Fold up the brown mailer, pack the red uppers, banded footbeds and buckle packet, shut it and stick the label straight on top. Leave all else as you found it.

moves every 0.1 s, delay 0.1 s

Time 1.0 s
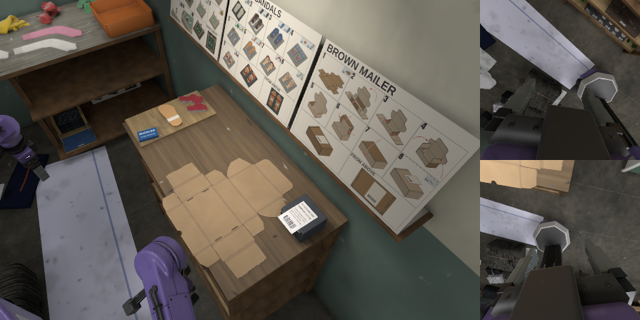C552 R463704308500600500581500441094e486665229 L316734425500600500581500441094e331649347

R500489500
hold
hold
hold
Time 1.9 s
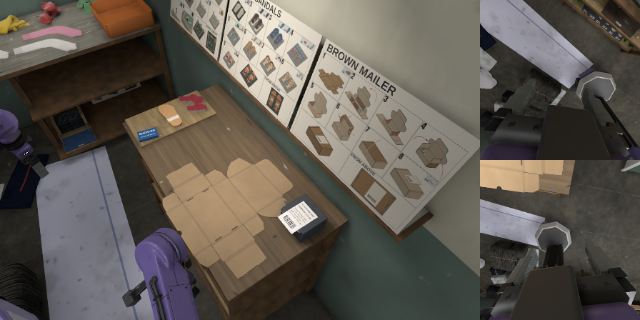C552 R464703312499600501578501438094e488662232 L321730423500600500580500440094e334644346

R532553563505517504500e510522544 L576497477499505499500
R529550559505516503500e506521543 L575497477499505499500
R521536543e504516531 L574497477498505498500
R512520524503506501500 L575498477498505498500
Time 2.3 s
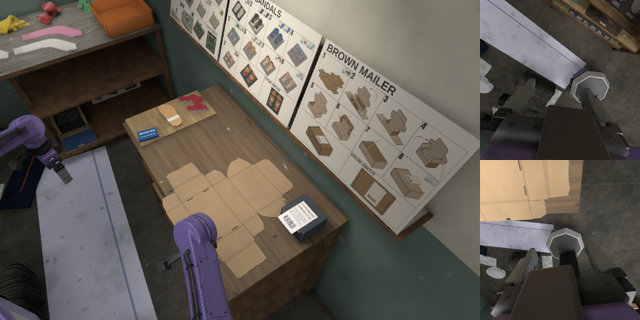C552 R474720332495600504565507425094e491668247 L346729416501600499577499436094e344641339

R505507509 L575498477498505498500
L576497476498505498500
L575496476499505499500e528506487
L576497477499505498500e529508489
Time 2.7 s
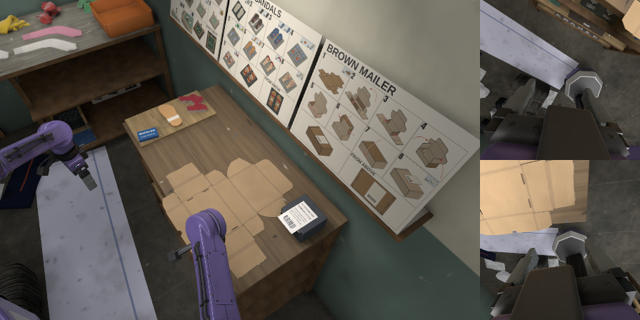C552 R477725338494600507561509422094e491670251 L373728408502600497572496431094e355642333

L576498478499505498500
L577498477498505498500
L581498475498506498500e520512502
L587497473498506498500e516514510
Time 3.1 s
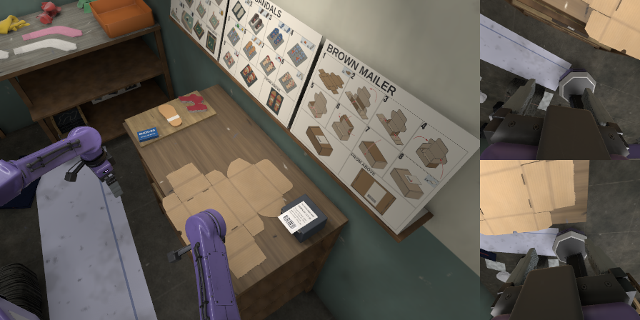C552 R477726338494600507561509422094e491670251 L394727402503600496569495428094e362644331

L589497473498506498500e517517516
L587496474499505498500e519521518
L574496478499505498500e520522517
L559497482e515520516
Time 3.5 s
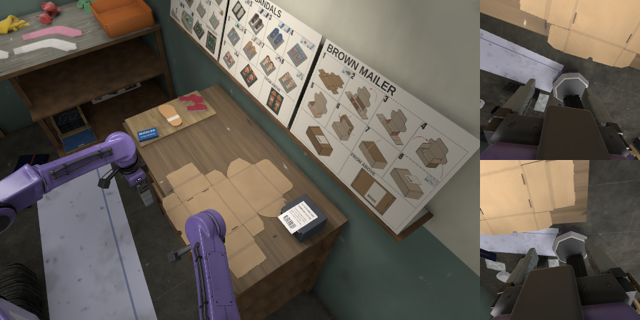C552 R477725338494600507561509422094e491670251 L426726392504600494563493423094e370651336

L536498489
L518499495
L506499499
L502499500500501499500
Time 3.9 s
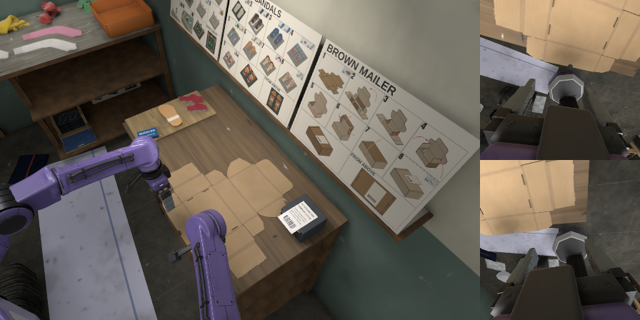C552 R477726338494600507561509422094e491670251 L437726389504600493562492422094e372655338

hold
hold
hold
B503500504
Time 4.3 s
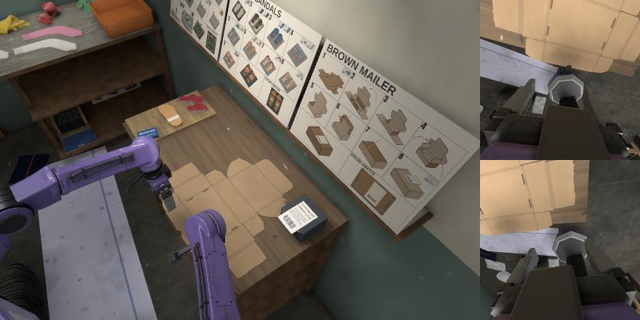C552 R477726338494600507561509422094e491670251 L438726389505600493561492421094e372655339

B513500514
B528501529
R501502504 L500502504 B542502544
R501503507 L500504507499499500500 B552503556
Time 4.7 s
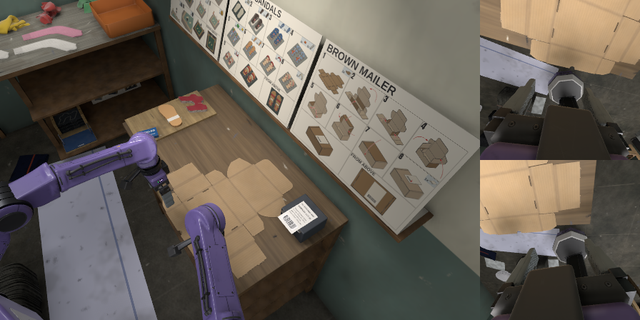C552 R477725345494600508564510424094e494670260 L435725394506600494564492423094e372655343

B560503562
R498500502 B563504566
B562504566
B557503561
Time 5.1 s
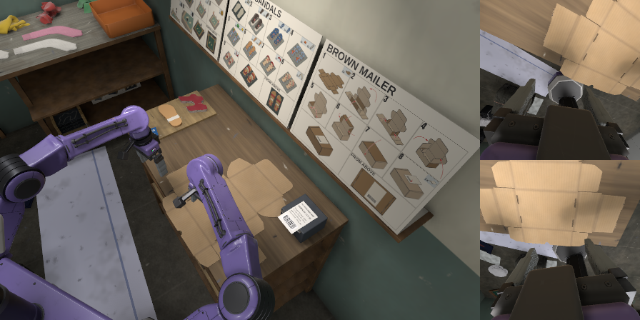C552 R472726384493600506576509436094e504670301 L423726425507600495577491436094e369655362

R499499499500500499500 B550502550
B538502539
B524501526
L500498496 B509500508
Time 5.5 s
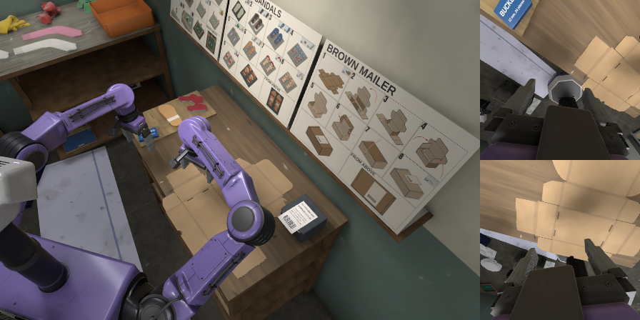C552 R462726417493600504585509449094e506670339 L407726450507600495586491449094e364655378

R501497495 L501497495 B501500490
B499500473
L503499498 B499500457
R503502501 L503501501500501501500 B500500444
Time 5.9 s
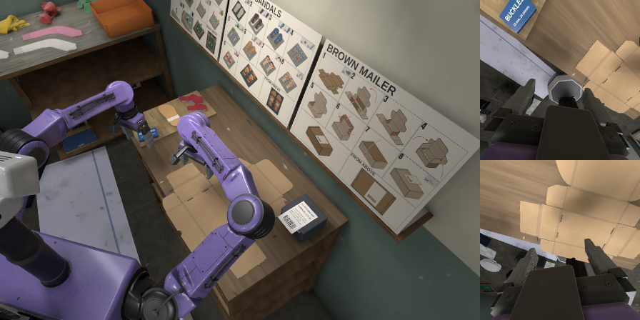C552 R464725416493600505585508447094e508670340 L410725450508600496585491448094e366655381

R502501500 L503501501 B500500434
L502499499500501500500 B500500428
B500500426
R500499498 B500500430
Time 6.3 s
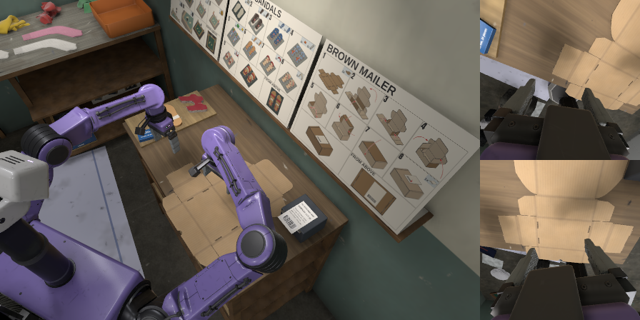C552 R484726402494600506574508433094e512670318 L437726445506600494573492433094e381655384

B500500437
B500500448
R499500501 L498500501 B500500462
B500500479
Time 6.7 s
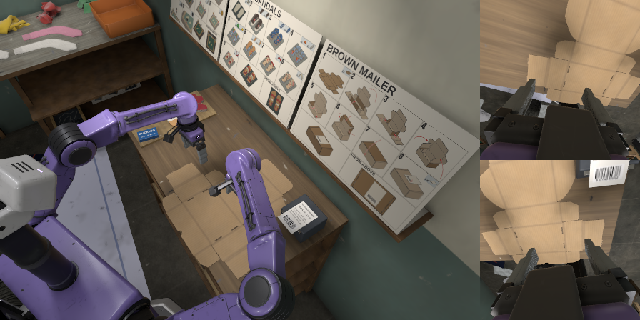C552 R501726383495600507560509421094e513670295 L462726434505600493560491420094e396655385

R498500502
L497500502
hold
hold
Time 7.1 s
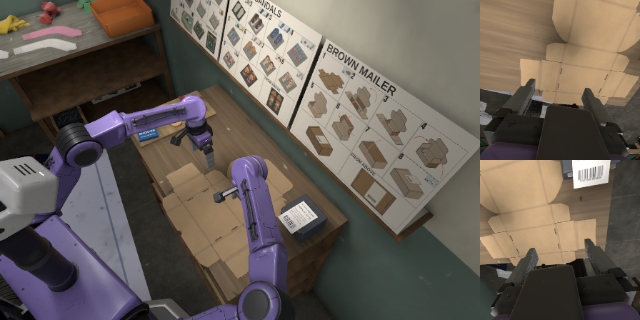C552 R503726379495600507557509419094e513670291 L467726431505600493557491418094e399655385

hold
hold
hold
hold
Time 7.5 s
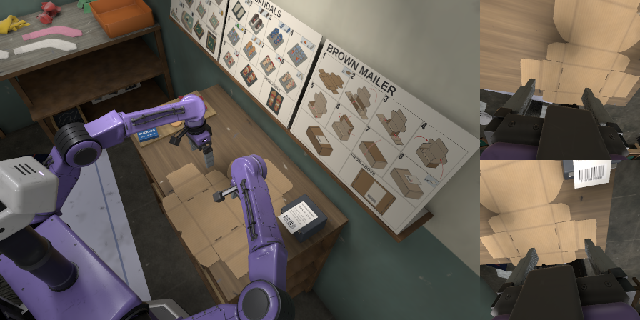C552 R503726379495600507557509419094e513670291 L466726432505600493557491418094e398655385

R503525505 L504525503
R507549509 L509549506
R510570513e510529517 L513570509e518531519
R512574515e510533519 L515575511e518537522
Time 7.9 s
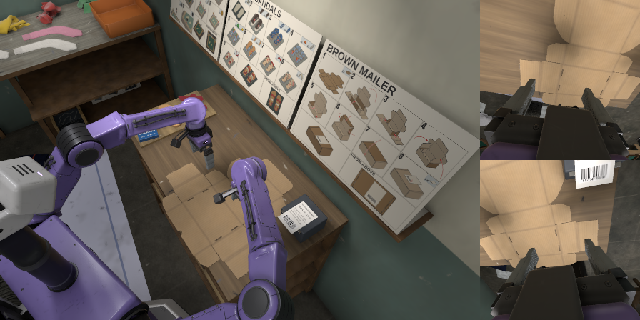C552 R504731380495600507557508419094e513672293 L467731432505600493557491418094e400657386

R512570514499500500500e508532520 L515570510501499500500e518538519
R510562511499500499500e504527521 L513561508502499500500
R509552509499500498500e502523519 L511551507503499501500
R508543508499500498500 L510543506503500501500
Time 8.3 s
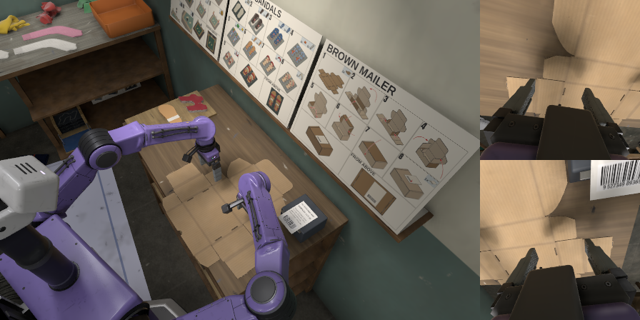C552 R508756385495600505557507418094e516684301 L472756436504600493558492419094e407672393

R506532506 L508533504e508525508
R503522504 L505522502e503516508
R500513502 L503512500501500500500e500509506
R498506502 L502505498
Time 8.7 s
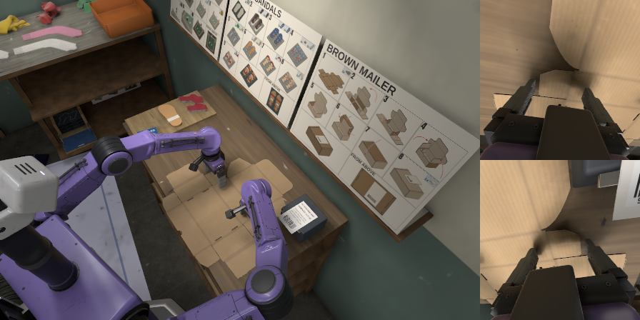C552 R510766387497600504557506418094e516687304 L475767437503600495558494418094e410679395

R497503505500500500500 L504503495
R494503508 L506503491
R494502509 L506502491
R495500507 L504501494
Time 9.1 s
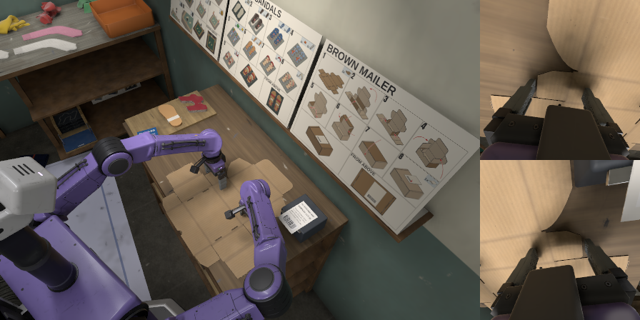C552 R510767387497600504558504418094e515688306 L475767436502600497558496418094e410680395

R497498505 L503498497498500499500
R497495505503500502500 L503495497497500498500
R497492504504500503500 L503492496496500497500
R496488504505500503500 L503490495495500497500
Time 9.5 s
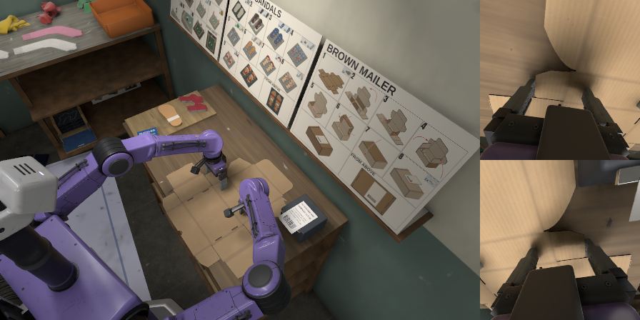C552 R509767389497600503557504418094e515687306 L476767436503600496558496418094e410679395

R496486504506500504500 L503488494494500496500
R495484504508500505500 L504486495493500495500
R495483505510500507500 L504483494490500493500
R495480506513500509500e509504477 L505482493488500491500
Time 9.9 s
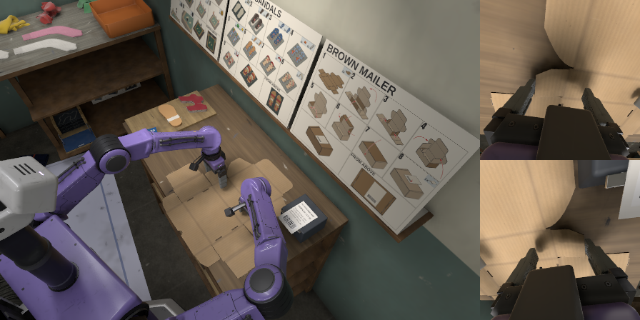C552 R509764389495600507557509419094e516686304 L476763436505600492558491419094e408677396

R494478508514500510500e510508475 L506479492485500489500
R493477509515500511500 L507479490484500489500
R491479511515500511500 L509479488485501489500
R490481513513500510500 L510482485487501491500
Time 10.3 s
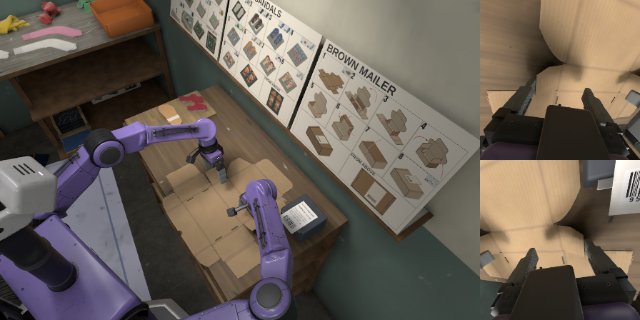C552 R508756390485596522556527421094e519688295 L477756434516596478556473422094e402675402

R488484516511500508500 L512484483489501492500
R486487519509500507500 L513487481490500494500
R485489520510500508500 L514490480489500493500
R485491521511500509500 L514492480487500492500
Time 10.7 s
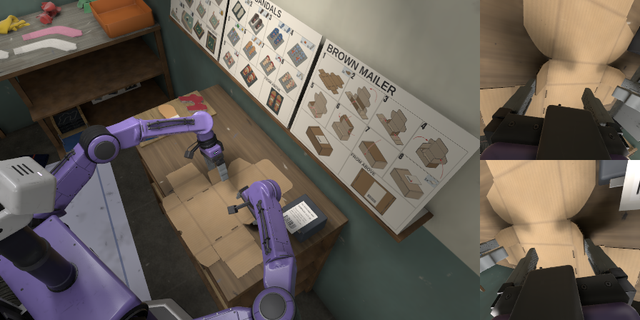C552 R505750394478592532553539425094e520688293 L479750430522593469553462424094e401674403

R487497519513500510500 L514497481486500491500
R488503517513500510488 L512503483486500491488
R490512514510500508500 L511512485489500493500
R491521512506500505473 L509519488493500496483
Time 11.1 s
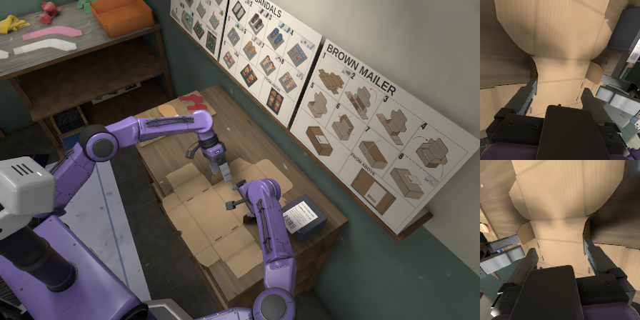C552 R501746400471585543550552430091e520690293 L483747424530586458549449430081e399676405

R493523511e501515506 L507524491
R495523507501500500486 L504524494499500499486
R497525502497500497500 L502525496503500502500
R499527500492500495492 L500527499508500505492
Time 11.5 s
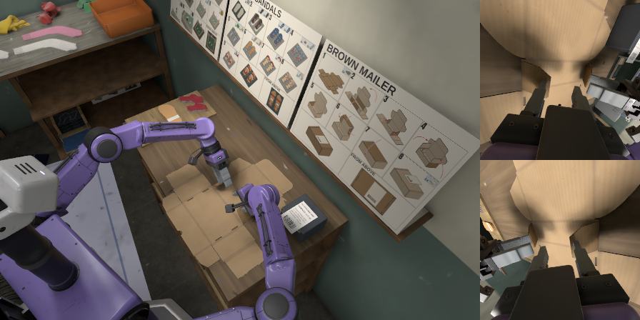C552 R499754403467582547547557433050e521695294 L486754421533582453548443433050e400680407

R502526498489500493500 L499526502511500507500
R503522498488500492500 L498522503512500508500
R502514497 L498514503509500506500
R502506497495500496500 L498505503
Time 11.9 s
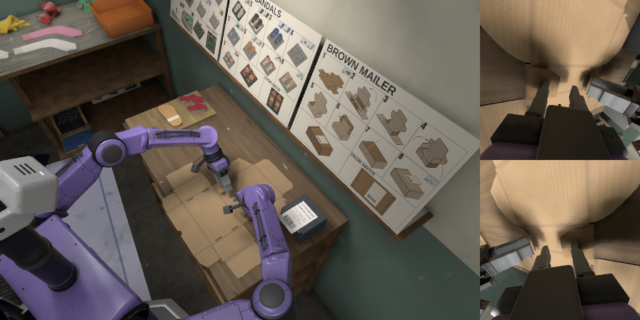C552 R499762403472588538551547428042e519695300 L486762421527588462551453428042e404681404

R505493492 L494493508503500502500
R510482485497500498500e503492486 L489482515502500502500
R513473475495500497500 L480474522504500503500
R512471466493500495503 L472471523507500505503
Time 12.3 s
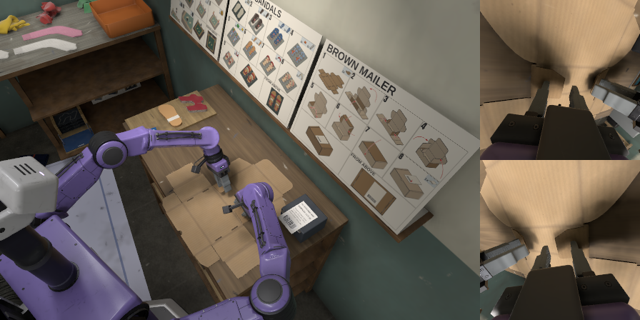C552 R500761401476591534553542426042e519692300 L484761423524591466552459426042e404679402

R502473456489500492500 L459474516511500508500
R488478449486500490513e498473475 L449478506514500510513
R466487443485500490500e496473478 L435487488514500510500
R449496438486500490519e494474481 L425496472513500510519
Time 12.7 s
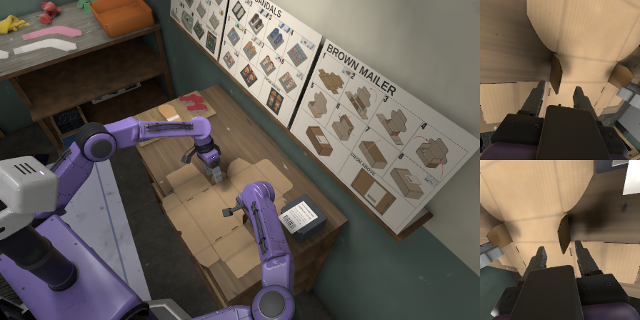C552 R501752386484596523556528422058e519683290 L471752429516596478555473421058e396663398

R436505439488500492500e494476485 L420505460511500508500
R432510443490500494512e493479492 L422511455509500507512
R440512452493500496500e493484499 L434513459506500505500
R452511463495500497505e494488502 L448512467504500504505
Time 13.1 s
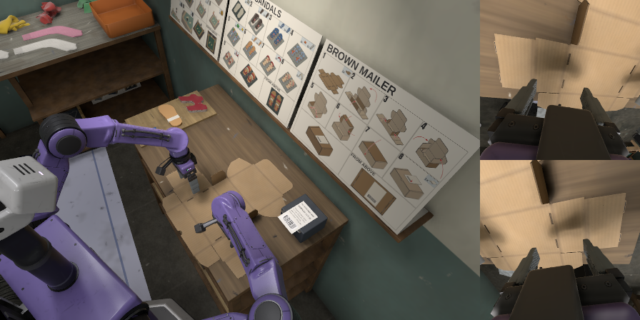C552 R482753367493599511557513419089e517676286 L446753417508599490557487419089e386646384

R469508477 L468508479
R484504488498500500500 L484504489
R494502496
L499501498
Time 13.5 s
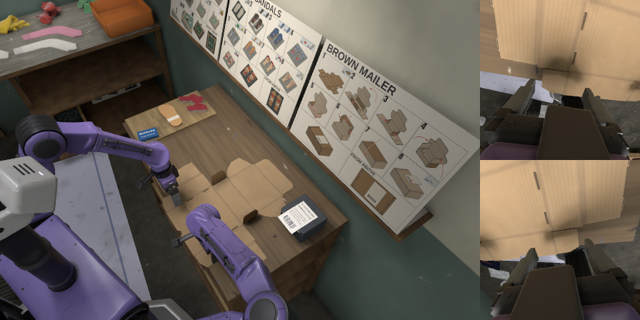C552 R472755359495600508557509419094e516675287 L436755411506600493558491419094e383643380

hold
hold
hold
hold
R500509500499500499500 L499509500501500501500
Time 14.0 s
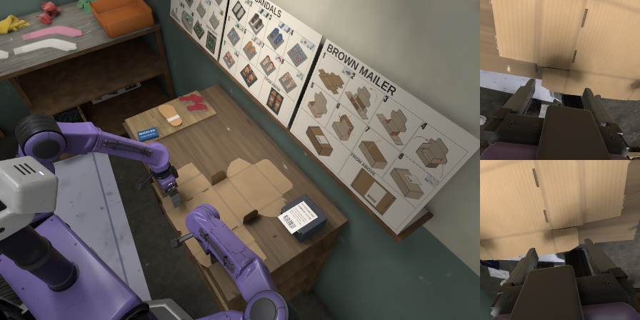C552 R471756359495600507557509419094e516675287 L436756410506600493558491419094e383643380

R499518500 L499518499502500502500
R499527500498500498500 L499527499502500503500
R499530500498500498500 L500529499502500502500
R500526500e501509515 L500525499
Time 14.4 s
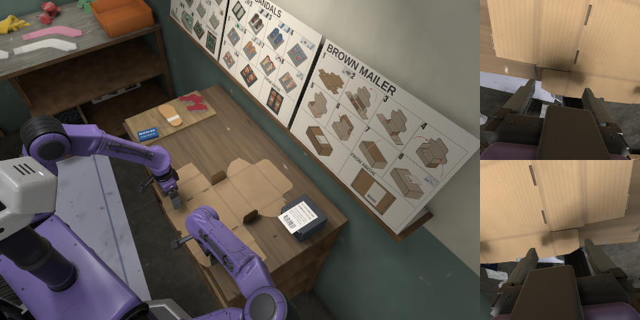C552 R471760359496600506557507418094e516675290 L435760410504600494558493419094e386644380

R499520500e502510510 L500519499
R499511501 L500512499501500500500
R498506502 L501506498
R496503505 L504503495
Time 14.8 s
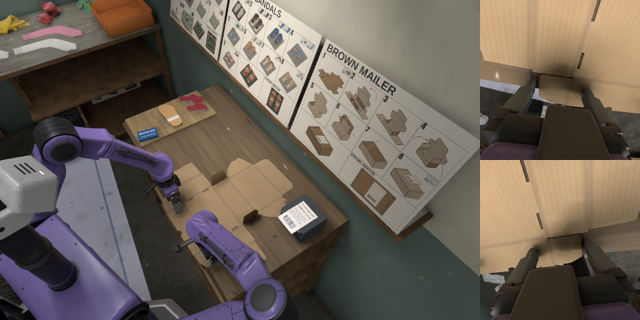C552 R471767359498600504558505418094e516678294 L436767410503600496558495418094e391647381

R494503508500500501500 L506503491
R494502509 L506502491
R496500508 L504500494
R498497505503500502500 L503498497497500499500
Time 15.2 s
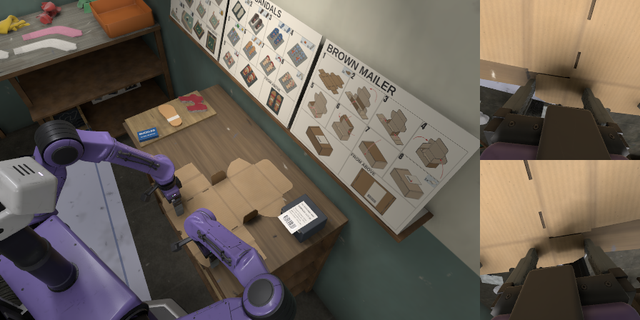C552 R470768360498600503558503419094e515677297 L436767408502600497558497418094e392648380

R498494505 L503495497496500498500
R497491505505500503500 L503492496496500497500
R497489504505500503500 L503490495496500497500
R497487504506500504500 L503488495494501496500
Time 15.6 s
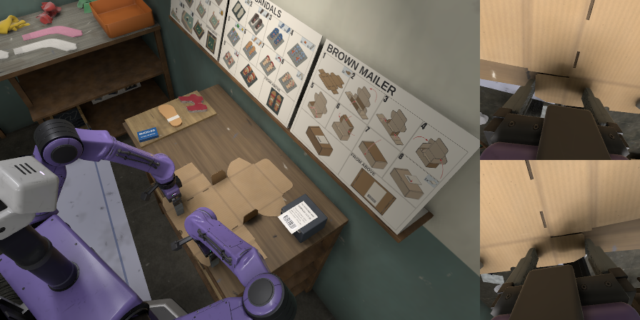C552 R470767361497600504558504419094e515677296 L437766408503600496558495419094e390647380

R497485505508500505500 L503486494492501495500
R496483506510500507500 L504484494490500493500
R495481507513500509500e510512469 L505482493488500491500e472496521
R495479508515500511500 L506480492485500490500e469498525
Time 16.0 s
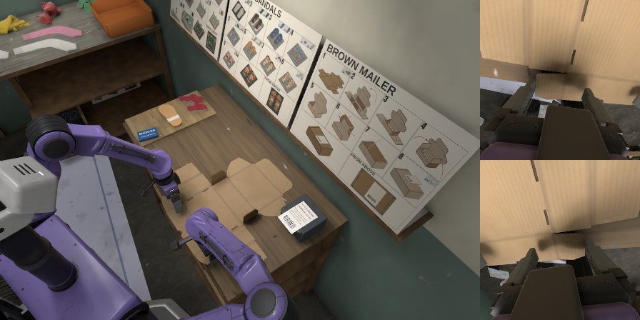C552 R470762361493599510558512419094e516677291 L437762408506599490557488419094e385645383

R494478509516500511500 L507479491484500489500
R492479512515500511500 L509480488484500489500
R490480514514500510500 L510481486486500490500
R488483517511500509500 L512484483488501492500
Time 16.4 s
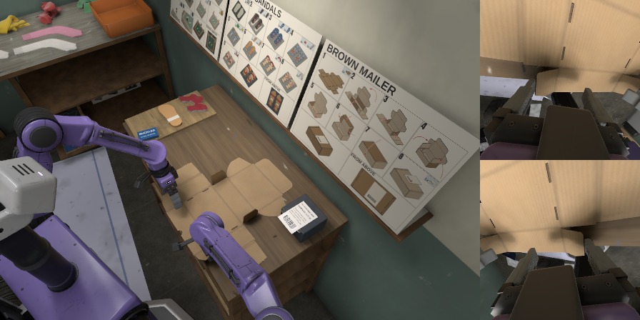C552 R469755363484596524556529422094e519681280 L438755406516596477556472422094e376644390

R487487519509500507500 L513487481490501493500
R486489520510500508500 L514489480489501493500
R486491520512500509500 L514492480487500491500
R487497519514500510500 L514497481485500490500
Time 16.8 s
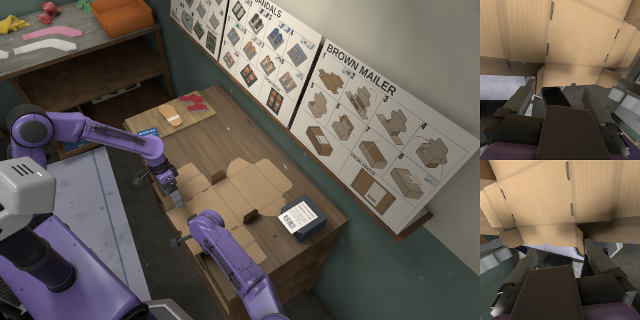C552 R465749368477592533554540426094e519681279 L441749401523592468553460425094e371644392

R489503517513500510488 L512503483485500491488
R490511515510500508500e505519500 L510512486489501493500
R492517514506500505483 L509518489493500496483
R494521510504500503500 L507521492
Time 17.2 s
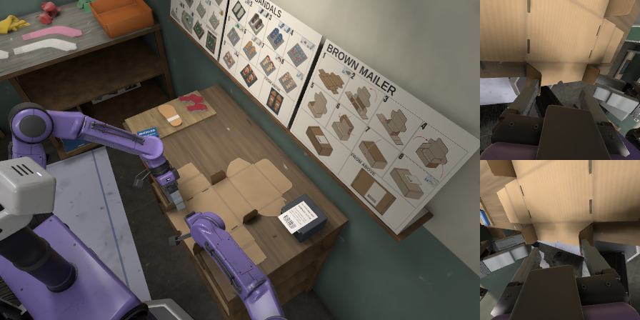C552 R461748373469584544549554432082e520685278 L445748396531584456549446431082e367649399

R495523506501500501486 L504523493499500499486
R498526502497501498500 L501525496503500502500
R500527500493501495492 L500527499508500505493
R502526499490500492500 L499526502511500508500
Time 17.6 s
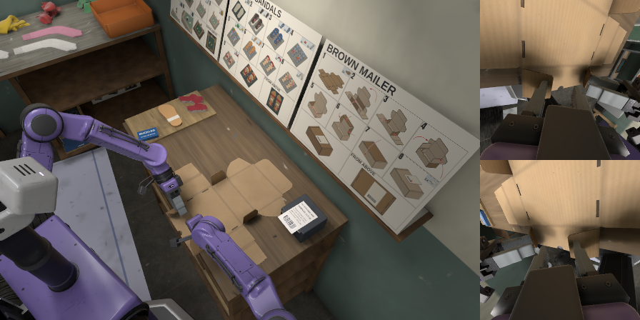C552 R459756376467583545548556433050e521688282 L447756393532583454548444432049e370653403

R502522497489500492500 L498522503512500508500
R502514497491500493500e496495520 L498514503509500506500
Re498499511 L498505503
R502499497 L494493508502500502500
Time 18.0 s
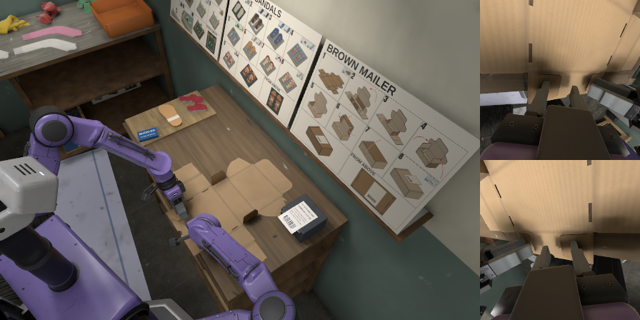C552 R460763375475590535552543427041e519685291 L447763394525590465552457426042e379651397

R503493495 L489481516502500502500
R504488494 L484471523505501503500
R505485493 L482466526508502505500
R506486491 L484466522513507506500
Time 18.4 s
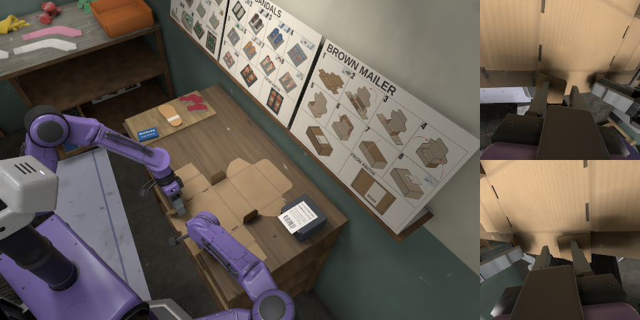C552 R461761374476591534553542426042e519684289 L444759398523592467553460425043e376648395

R507488490499500500500 L489469515516514506503
R509490488498500499500 L496476505518524504500
R510492486497500498500 L502484497517532501500
R510493485497500497500 L506491491516537499500
